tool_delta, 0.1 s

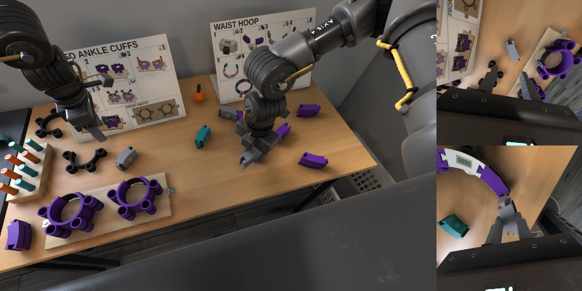R 103 554 321, 0 100 -1, 72 0 -70, 28. L -335 477 348, 0 100 0, 43 0 -90, 47. Head -16 58. Camera 664, 0 85 53, 100 0 0

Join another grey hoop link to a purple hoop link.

R500500504500500500472 L500500500500500500500 E500500
